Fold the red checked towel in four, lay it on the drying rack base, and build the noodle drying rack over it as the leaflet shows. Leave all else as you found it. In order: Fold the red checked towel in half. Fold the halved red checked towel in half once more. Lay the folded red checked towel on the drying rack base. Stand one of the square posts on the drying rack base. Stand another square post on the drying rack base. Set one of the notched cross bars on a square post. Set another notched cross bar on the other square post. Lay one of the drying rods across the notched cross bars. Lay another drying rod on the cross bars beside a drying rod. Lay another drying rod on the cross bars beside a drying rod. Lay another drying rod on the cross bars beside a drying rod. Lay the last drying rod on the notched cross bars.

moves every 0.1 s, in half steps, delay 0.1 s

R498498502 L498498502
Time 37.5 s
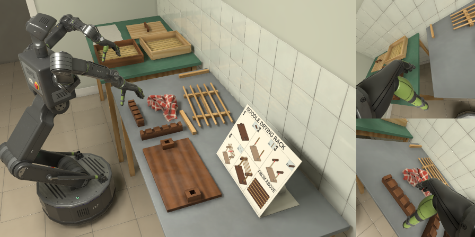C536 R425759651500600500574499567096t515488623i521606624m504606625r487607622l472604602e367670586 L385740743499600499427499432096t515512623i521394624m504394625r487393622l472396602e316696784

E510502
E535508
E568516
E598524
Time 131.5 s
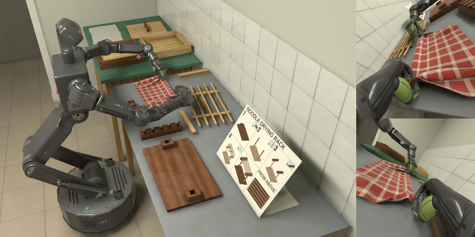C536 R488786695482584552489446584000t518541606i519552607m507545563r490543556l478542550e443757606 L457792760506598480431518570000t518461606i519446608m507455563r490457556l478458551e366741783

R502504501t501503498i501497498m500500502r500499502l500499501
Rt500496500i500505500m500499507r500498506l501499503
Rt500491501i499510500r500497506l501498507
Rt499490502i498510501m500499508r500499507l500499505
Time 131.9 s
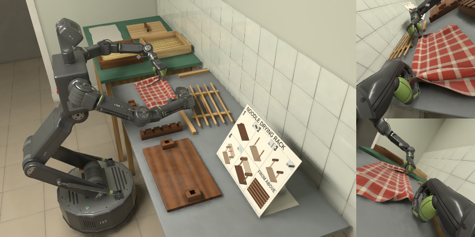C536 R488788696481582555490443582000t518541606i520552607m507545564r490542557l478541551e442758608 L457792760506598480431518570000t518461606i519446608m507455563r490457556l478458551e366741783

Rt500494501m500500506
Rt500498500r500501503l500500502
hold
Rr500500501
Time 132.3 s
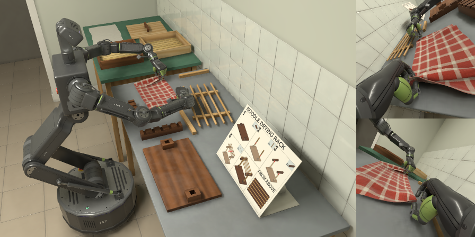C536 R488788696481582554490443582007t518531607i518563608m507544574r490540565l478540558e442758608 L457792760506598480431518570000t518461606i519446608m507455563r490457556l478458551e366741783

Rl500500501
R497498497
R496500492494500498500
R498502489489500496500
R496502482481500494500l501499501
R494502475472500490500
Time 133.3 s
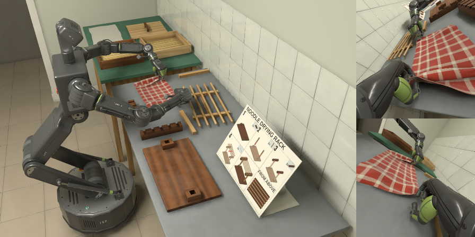C536 R487790689490595530486468594007t518531607i518563608m507544574r490540566l479539560e445752600 L457792760506598480431518570000t518461606i519446608m507455563r490457556l478458551e366740783

R476484477472500490500
R467470480477500492500
R459462484481500494500 L499496497
R458460488485500495500
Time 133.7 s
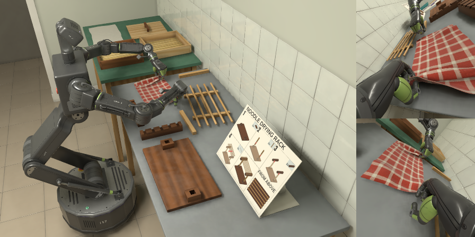C536 R484789684496599512485488598007t518531607i518563608m507544574r490540566l479539560e446745595 L457792760506598480431518570000t518461606i519446608m507455563r490457556l478458551e366741783

R467468491489500496500
R479478493492500497500
R489488494
hold
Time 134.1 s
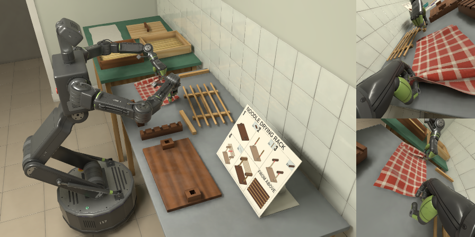C536 R476781681501600501485499599007t518531607i518563608m507544574r490540566l479539560e447740592 L457792760506598480431518570000t518461606i519446608m507455563r490457556l478458551e366740783

hold
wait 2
R498498499
R497498501
hold
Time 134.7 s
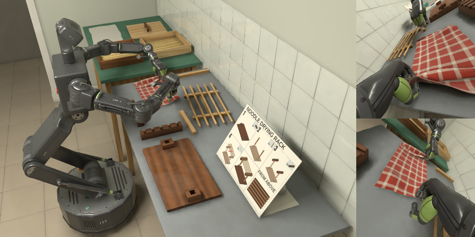C536 R476781681500600500484500599007t518531607i518563608m507544574r490540566l479539560e447740591 L457792760506598480431518570000t518461606i519446608m507455563r490457556l478458551e366740783

hold
hold
R492496506t499489501i499511500
R482496517t498487501i499514500
R463496534i499511499
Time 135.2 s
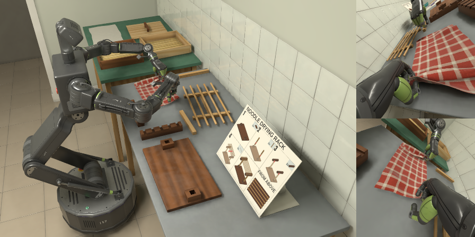C536 R475781682500600500485500599017t517525607i517569608m507544574r490540566l479539560e447740592 L457792760506598481431518570000t518461606i519446608m507455563r490457556l478458551e366740783

R450494548498500499500t498495499
R437492561498502499500t499498499e508490539
R427492570498502499500t501499499e508488545
R424492573498502499500
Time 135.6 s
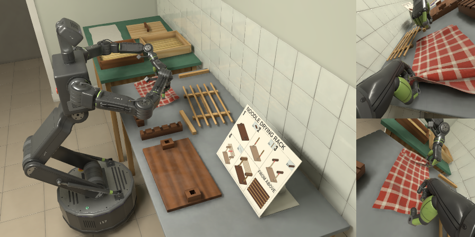C536 R464780694500600499485501599028t515518607i516577607m507544574r490540566l479539560e448739598 L457792760506598481431518570000t518461606i519446608m507455563r490457556l478458551e366740783

R423492575
R424492573498502499500
R427496572
R433498572
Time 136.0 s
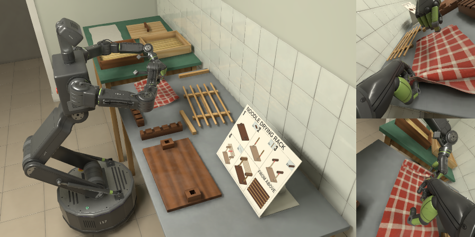C536 R447779710501600497486503599028t517518606i516577607m507544574r490540566l479539560e449738611 L457792760506598480431518570000t518461606i519446608m507455563r490457556l478458551e366740783

R439502572500502500500e489496575
R448508573e484498577
R453514575e479500580
R458518574
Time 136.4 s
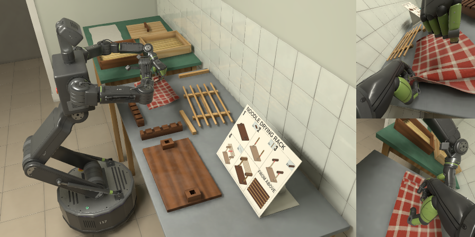C536 R435781727500600496487504599028t517518606i516577607m507544574r490540566l479539560e447737628 L457792760506598480431518570000t518461606i519446608m507455563r490457556l478458551e366740783

R460516573e471494579
R465514564e473484567
R471510554e473492554
R479508537e478500541
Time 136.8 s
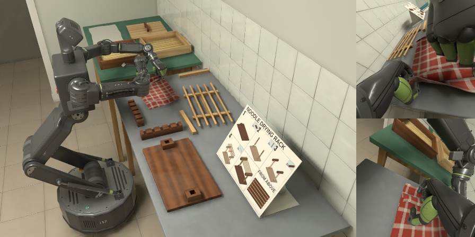C536 R427785742500600496487504599028t517518606i516577607m507544574r490540566l479539560e441736644 L457792760506598480431518570000t518461606i519446608m507455563r490457556l478458551e366740783

R486504523
R493500508
hold
hold
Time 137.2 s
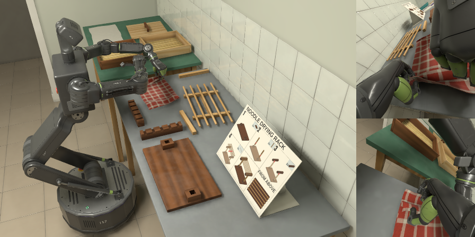C536 R424786747500600497487503599028t517518606i516577607m507544574r490540566l479539560e438736650 L457792760506598480431518570000t518461606i519446608m507455563r490457556l478458551e366740783

hold
hold
hold
R501498496
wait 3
R499502496
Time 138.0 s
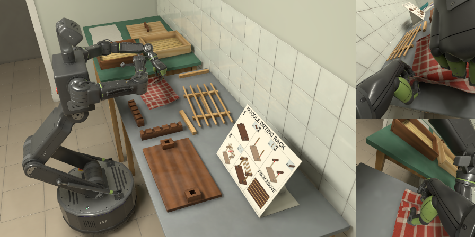C536 R425786747500600497487503599028t517518606i516577607m507544574r490540566l479539560e438736649 L457792760506598480431518570000t518461606i519446608m507455563r490457556l478458551e366740783

R501510492
R503518486
R505522485
R503522491
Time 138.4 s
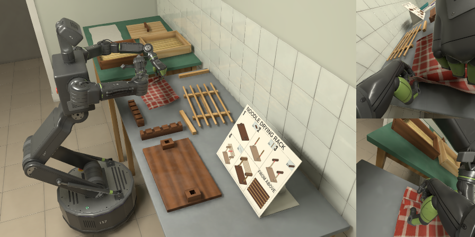C536 R425789745501600497487503599028t517518606i516577607m507544574r490540566l479539560e438737648 L457792760506598480431518570000t518461606i519446608m507455563r490457556l478458551e366740783

R501520498
R497514508
R494508513
R492502518
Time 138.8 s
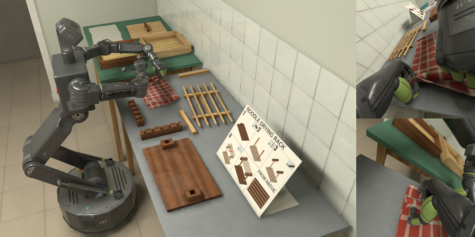C536 R426793746500600497487503599028t517518606i516577607m507544574r490540566l479539560e438740648 L457792760506598480431518570000t518461606i519446608m507455563r490457556l478458551e366740783

R493498521
R493496521
R493496521
R493496521
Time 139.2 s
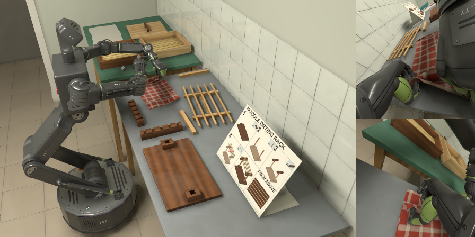C536 R424794750500600497487503599028t517518606i516577607m507544574r490540566l479539560e435740653 L457792760506598480431518570000t518461606i519446608m507455563r490457556l478458551e366740783

R491496520
R492496516
R496496511
R499498504
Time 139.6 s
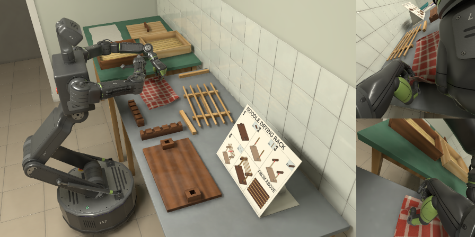C536 R423793755500600497487503599028t517518606i516577607m507544574r490540566l479539560e431740657 L457792760506598480431518570000t518461606i519446608m507455563r490457556l478458551e366740783

hold
hold
hold
R494498500
R488498504
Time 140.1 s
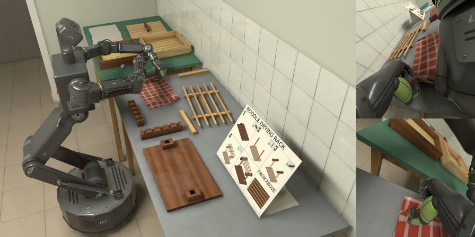C536 R423793756500600497487503599028t517518606i516577607m507544574r490540566l479539560e431740658 L457792760506598480431518570000t518461606i519446608m507455563r490457556l478458551e366740783

R483498507
R478498509
R475496511
R478494509
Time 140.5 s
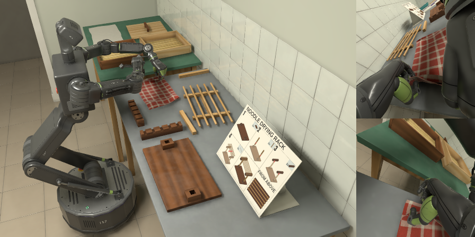C536 R420794758500600497487503599028t517518606i516577607m507544574r490540566l479539560e429740660 L457792760506598480431518570000t518461606i519446608m507455563r490457556l478458551e366740783

R485486507
R490478503
R503478492e506482500
R514486484
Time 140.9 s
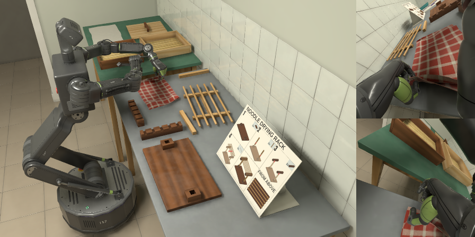C536 R416791760500600497487503599028t517518606i516577607m507544574r490540566l479539560e427739662 L457792760506598480431518570000t518461606i519446608m507455563r490457556l478458551e366740783

R522496478
R523500476
R520500479
R513500486
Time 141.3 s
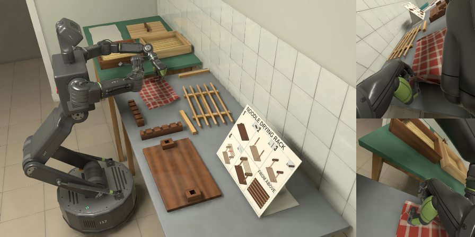C536 R420790757501600497487503599028t517518606i516577607m507544574r490540566l479539560e431737658 L457792760506598480431518570000t518461606i519446608m507455563r490457556l478458551e366741783

R505498491
hold
hold
R499498497
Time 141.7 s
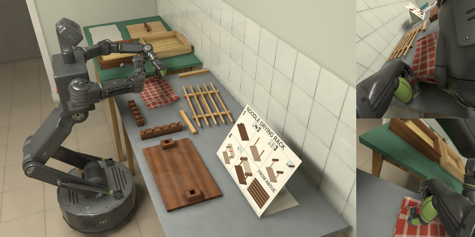C536 R423790754500600497487503599028t517518606i516577607m507544574r490540566l479539560e432738657 L457792760506598480431518570000t518461606i519446608m507455563r490457556l478458551e366741783

R499498496
R503500492
R506502487
R507506486
R506510489
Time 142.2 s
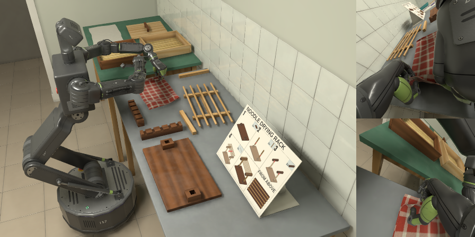C536 R424791753501600497487503599028t517518606i516577607m507544574r490540566l479539560e433738656 L457792760506598480431518570000t518461606i519446608m507455563r490457556l478458551e366741783

R500510500
R497508509
R494502513
R494500511
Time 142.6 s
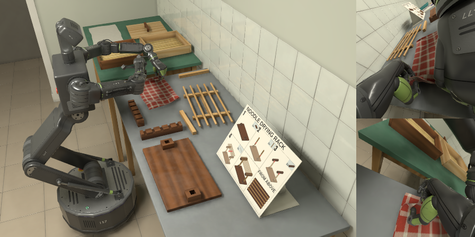C536 R424793754500600497487503599028t517518606i516577607m507544574r490540566l479539560e433740656 L457792760506598480431518570000t518461606i519446608m507455563r490457556l478458551e366741783

R498498506
hold
R499496497
hold
hold
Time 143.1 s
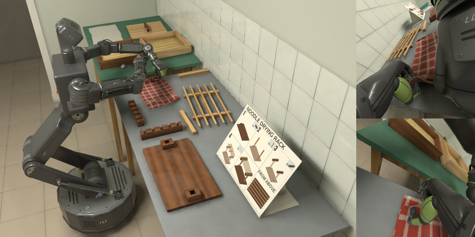C536 R424794755500600497487503599028t517518606i516577607m507544574r490540566l479539560e431740658 L457792760506598480431518570000t518461606i519446608m507455563r490457556l478458551e366741783

R499498497
R499502497
R499508497
R499508497
R499506497
hold
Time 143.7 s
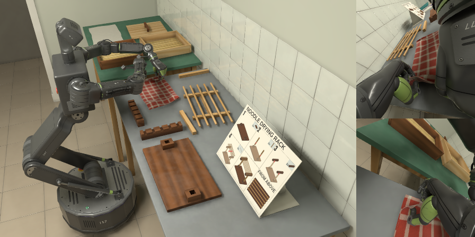C536 R424795755500600497487503599028t517518606i516577607m507544574r490540566l479539560e431741658 L457792760506598480431518570000t518461606i519446608m507455563r490457556l478458551e366741783

R499504496t499500500
Ri499500501
Rt500502500i500497501
R500504494i500498500m500500499l500500499
R501504492t500505499i500496499m500500497r500500497l500500498
R499504489t501508499i501494499l501500497
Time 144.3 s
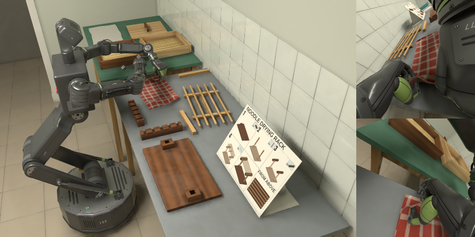C536 R424795755501600497487503599025t516519606i516575607m507544574r490540566l479539559e431741657 L457792760506598480431518570000t518461606i519446608m507455563r490457556l478458551e366741783

R499502489t500505499i500496499m500500497r500500497
R499502491t501505499i501495499m500500497r500500497l501501497
R501502492t500502500i500498500m500500497r500500497
R501500492t501504500i501496500m500500497r500500497l500500498
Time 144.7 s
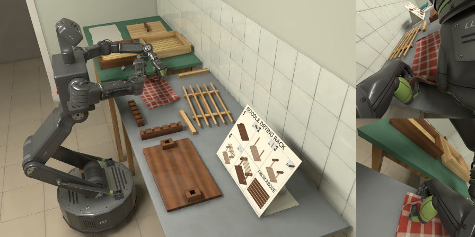C536 R424795754501600497487503599016t517525605i517569606m507544570r490540562l479539556e432741656 L457792760506598480431518570000t518461606i519446608m507455563r490457556l478458551e367741783

R499500491t501505500i501496500m500500497r500500497l500500498
R499502491t501505500i501495500m500500497l500500498
R499502491t500505500i500495500m500500497r500501498l500501498
R499502491t500505500i500496500m500500497r500501498
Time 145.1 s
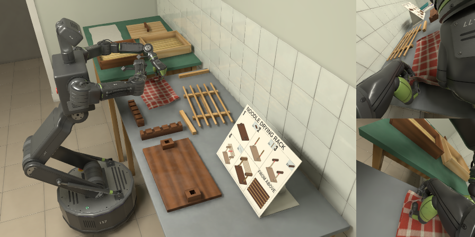C536 R424796753501600497487503599009t517531604i518564605m507544566r490540559l479540553e433741655 L457792760506598480431518570000t518461606i519446608m507455563r490457556l478458551e366741783

R501502492t500505500i500496500m500501498l500501499
R501502492t501504499i501496499r499501499l500501499
R499502489t501504499i501496499m500501499
R499504489t501504500i501496500r500501499l500501499
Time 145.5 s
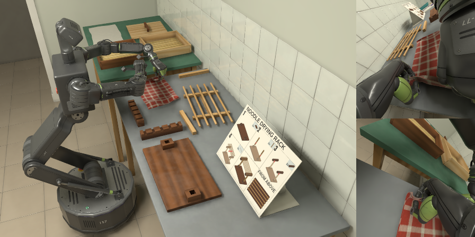C536 R424796752501600497487503599000t518537603i519559605m507545563r490541557l478541552e433741654 L457792760506598480431518570000t518461606i519446608m507455563r490457556l478458551e366741783

R501502492r500502499
R500502494t500503500i500496500
R500504494t500503499
Rt500503499i500496499
Rt500504499
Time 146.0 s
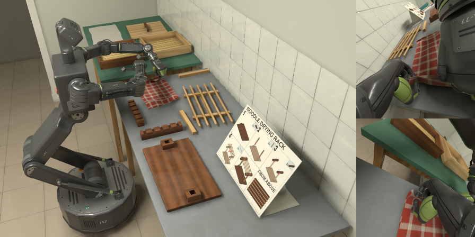C536 R424796751500600497487503599000t518540603i519556605m507545563r490543556l478542551e434742653 L457792760506598480431518570000t518461606i519446608m507455563r490457556l478458551e366741783

Ri501496499
hold
Ri501495499
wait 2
R498498493 L499492496502500501500
R499488489 L500486494508498503500
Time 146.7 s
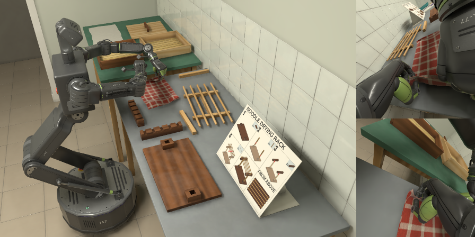C536 R425796751500600497487503599000t518541603i519556606m507545563r490543556l478542551e434742653 L457792760506598480431518570000t518461606i519446608m507455563r490457556l478458551e366741783

R503470486502500501500t501505499 L501476490514496503500e502472505
R504454482i501495498 L503466486518496504500
R507440475502500501500 L506452477519496506500
R508432465502498501500i500494497 L508444465519496506500
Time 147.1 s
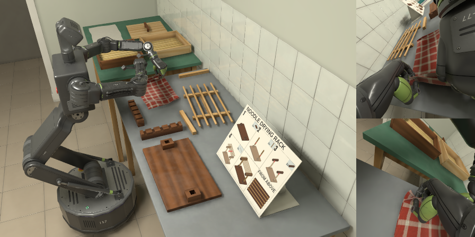C536 R425790748500600498487502599000t518541604i519556607m507545563r490543556l478542551e437739650 L458788759504599489429511570000t518461606i519446608m507455563r490457556l478458551e367735784

R514424452t500505498e532454456 L514434452513498505500
R518420441502500501500e534446450 L518426443508498503500
R523418434 L520420435504498501500
R524418430 L520418429502500501500
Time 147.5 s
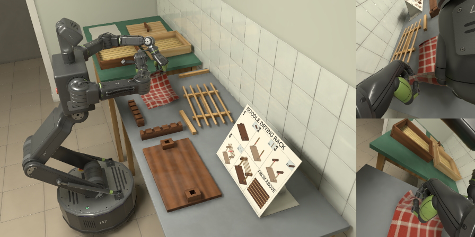C536 R428775739500600500487500599000t518541605i519555607m507545563r490543556l478542551e443730640 L461775750501600499428501569000t518461606i519446608m507455563r490457556l478458551e372728782

R522418429 L521418427
R522418429 L521416427e539454473
R523418427 L523416427
R525418428 L523418427
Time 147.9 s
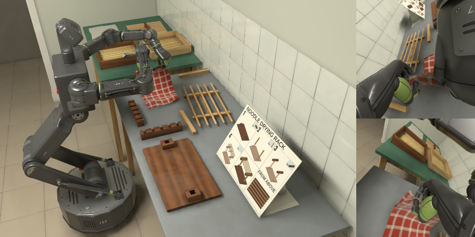C536 R434757724500600500487500599000t518541605i519555607m507545563r490543556l478542551e448722627 L466757735500600500427500569000t518461606i519446608m507455563r490457556l478458551e380719777

R525418428 L521418427
R525420428e502460444 L521418427
R523420427 L523420427
R523420426 L524420424e542450440
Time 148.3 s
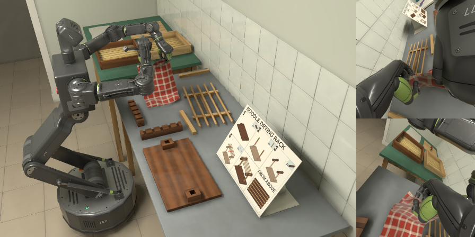C536 R439740709500600500487500599000t518541605i519555607m507545563r490543556l478542551e450714614 L471740720500600500428500569000t518461606i519446608m507455563r490457556l478458551e389709769

R524424424 L522424423e539448435
R527424422 L523424421
R526426424 L523426421
R526428424 L522430423
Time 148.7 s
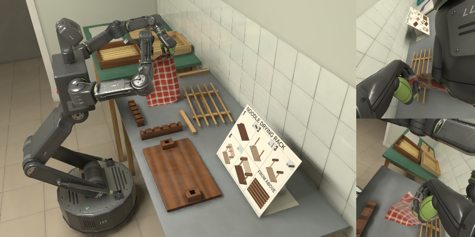C536 R445723692500600500487500599000t518541605i519555607m507545563r490543556l478542551e449708601 L477723704500600500428500569000t518461606i519446608m507455563r490457556l478458551e398699755

R527440422 L525442422
R524458424 L525458422
R522478429 L520478429
R519492439498500499500 L518492441
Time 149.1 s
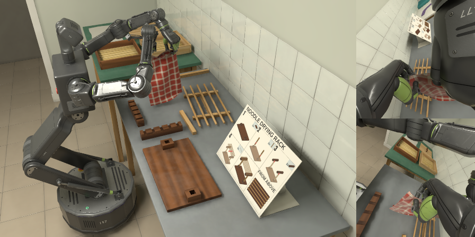C536 R451711676500600500487500599000t518541605i519555607m507545563r490543556l478542551e447705591 L483711687500600500428500569000t518461606i519446608m507455563r490457556l478458551e405691735

R512500458e492506468 L512500460
R508502477e494504479 L507502475
R501500492e497500490 L501500492
R498500499 L498498499
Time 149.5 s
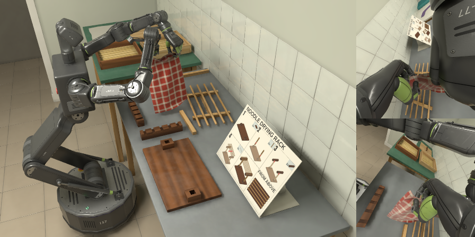C536 R454711665500600500487500599000t518541605i519555607m507545563r490543556l478542551e445706584 L487711676500600500428500569000t518461606i519446608m507455563r490457556l478458551e407691724

hold
hold
hold
hold
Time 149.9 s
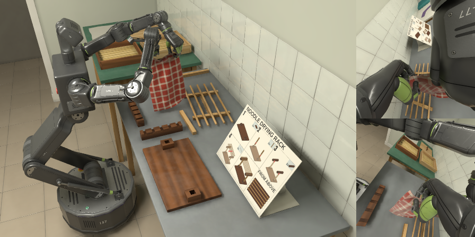C536 R454711665500600500487500599000t518541605i519555607m507545563r490543556l478542551e445706584 L487711676501600500427501569000t518461606i519446608m507455563r490457556l478458551e408691723

R495498502 L495498502
R494498504 L494498504
hold
hold
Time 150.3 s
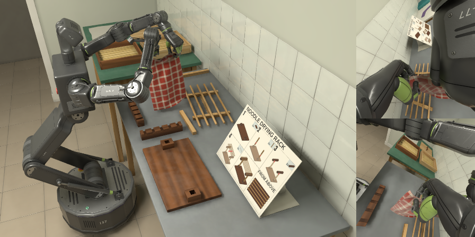C536 R454711665500600500487500599000t518541605i519555607m507545563r490543556l478542551e445706584 L487711676501600500427501569000t518461606i519446608m507455563r490457556l478458551e408691724

hold
hold
hold
L495498502
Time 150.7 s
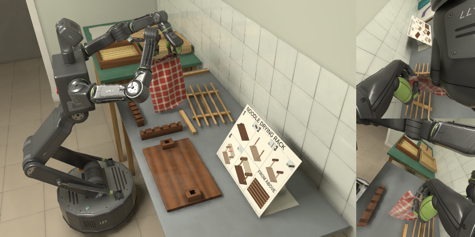C536 R454711665500600500487500599000t518541605i519555607m507545563r490543556l478542551e445706584 L487711676501600500427501569000t518461606i519446608m507455563r490457556l478458551e408691724

R497498503
hold
hold
hold
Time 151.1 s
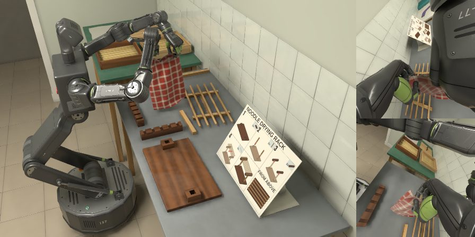C536 R454711665500600500487500599000t518541605i519555607m507545563r490543556l478542551e445706584 L486711676501600500427501569000t518461606i519446608m507455563r490457556l478458551e407691724

hold
hold
hold
hold
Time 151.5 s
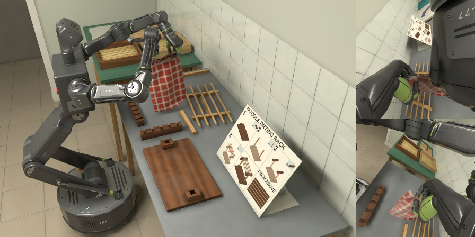C536 R454711665500600500487500599000t518541605i519555607m507545563r490543556l478542551e445706584 L486711676501600500427501569000t518461606i519446608m507455563r490457556l478458551e407691724

hold
hold
hold
hold
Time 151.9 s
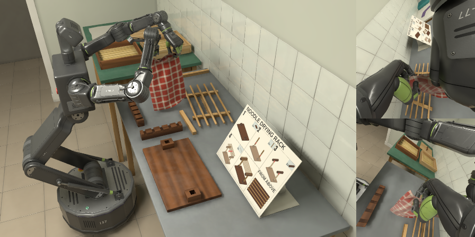C536 R454711665500600500487500599000t518541605i519555607m507545563r490543556l478542551e445706584 L486711676501600500427501569000t518461606i519446608m507455563r490457556l478458551e407691724

hold
hold
hold
hold
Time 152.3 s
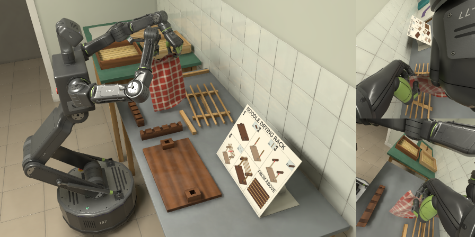C536 R454711665500600500487500599000t518541605i519555607m507545563r490543556l478542551e445706584 L486711676501600500427501569000t518461606i519446608m507455563r490457556l478458551e407691724

hold
hold
hold
hold
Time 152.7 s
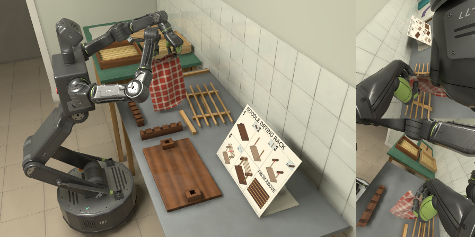C536 R454711665500600500487500599000t518541605i519555607m507545563r490543556l478542551e445706584 L486711676501600500427501569000t518461606i519446608m507455563r490457556l478458551e407691724

hold
hold
hold
hold
